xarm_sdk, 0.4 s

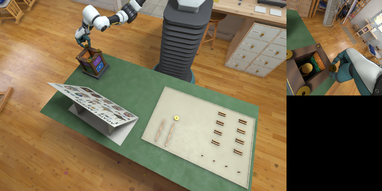R 495 -573 171, -3 0 -100, 37 -93 -1, 8, tips 12 30 125, 19 64 125, 7 44 69, -10 42 61, -22 41 55. Base. Camera 1055 46 823, -43 -19 -88, -33 94 -4
arm.set_servo_cartesian([495.3, -572.9, 171.0, -179.6, 1.4, 21.8])
arm.set_gripper_position(75)
arm.move_thumb(11.5, 30.4, 124.9)
arm.move_index(19.0, 63.9, 125.3)
arm.move_middle(6.7, 43.9, 69.1)
arm.move_ring(-10.2, 42.2, 61.5)
arm.move_little(-22.0, 41.2, 55.5)
base.move(0.0, 0.0, 0.0)

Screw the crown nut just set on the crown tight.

arm.set_servo_cartesian([495.1, -572.8, 171.2, -179.6, 1.4, 21.7])
arm.set_gripper_position(117)
arm.move_thumb(17.9, 26.5, 124.8)
arm.move_index(14.6, 68.5, 125.1)
arm.move_middle(6.7, 43.9, 68.3)
arm.move_ring(-10.3, 42.1, 60.8)
arm.move_little(-21.4, 41.2, 55.1)
base.move(-0.1, 0.0, 0.0)
